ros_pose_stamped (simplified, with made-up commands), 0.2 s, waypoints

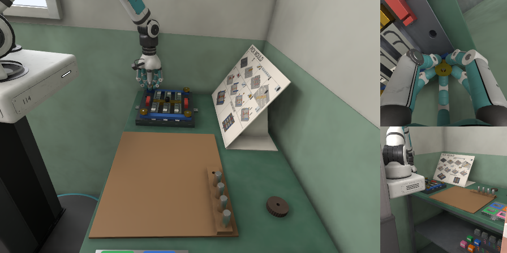R 362 435 60, 0 0 -100, -21 98 0, 23, tips 0 -20 145, 19 -7 146, 12 15 146, -12 16 146, -19 -6 146. Base. Camera 601 -517 502, -3 83 -56, 99 9 8
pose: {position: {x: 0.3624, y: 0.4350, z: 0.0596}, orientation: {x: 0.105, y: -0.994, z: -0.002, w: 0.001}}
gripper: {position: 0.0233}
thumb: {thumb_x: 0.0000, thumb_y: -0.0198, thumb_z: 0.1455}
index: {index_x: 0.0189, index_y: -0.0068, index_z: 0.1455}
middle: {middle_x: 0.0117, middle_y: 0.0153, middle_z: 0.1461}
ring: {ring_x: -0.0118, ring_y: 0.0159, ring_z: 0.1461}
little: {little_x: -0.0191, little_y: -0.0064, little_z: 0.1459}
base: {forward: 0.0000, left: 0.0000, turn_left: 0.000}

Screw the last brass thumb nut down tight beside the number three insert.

pose: {position: {x: 0.3630, y: 0.4338, z: 0.0595}, orientation: {x: -0.121, y: -0.993, z: 0.002, w: 0.003}}
gripper: {position: 0.0079}
thumb: {thumb_x: 0.0000, thumb_y: -0.0058, thumb_z: 0.1375}
index: {index_x: 0.0016, index_y: -0.0018, index_z: 0.1354}
middle: {middle_x: 0.0008, middle_y: -0.0009, middle_z: 0.1350}
ring: {ring_x: -0.0026, ring_y: -0.0011, ring_z: 0.1350}
little: {little_x: -0.0032, little_y: -0.0003, little_z: 0.1369}
base: {forward: -0.0002, left: 0.0000, turn_left: 0.000}
